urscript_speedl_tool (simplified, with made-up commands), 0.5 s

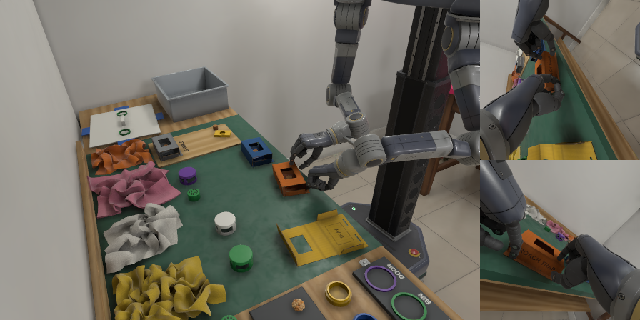R 150 662 944, -56 83 -10, -81 -56 -14, 16, tips 15 24 124, 16 66 125, 6 44 74, -9 41 66, -22 39 59. L 195 687 794, -30 93 -20, 49 -3 -87, 0, tips 33 -78 95, 27 -111 121, 5 -40 64, -10 -37 59, -22 -38 54. Base. Camera 1523, -4 56 83, 100 6 0

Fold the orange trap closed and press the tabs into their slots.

right: speedl(in_tool([0.000, -0.006, 0.012, -0.07, 0.00, 0.00]), a=5)
right: rq_move(212)
right: set_thumb([0.000, 0.000, 0.000])
right: set_index([-0.002, 0.004, 0.001])
right: set_middle([0.000, 0.000, 0.000])
right: set_ring([0.000, 0.000, 0.000])
right: set_little([0.000, 0.000, 0.000])
left: speedl(in_tool([0.000, -0.001, -0.001, 0.00, 0.00, 0.00]), a=5)
left: rq_move(255)
left: set_thumb([0.000, 0.000, 0.000])
left: set_index([0.005, 0.003, 0.002])
left: set_middle([0.000, 0.000, 0.000])
left: set_ring([0.000, 0.000, 0.000])
left: set_little([0.000, 0.000, 0.000])
set_base([0.000, 0.000, 0.000])
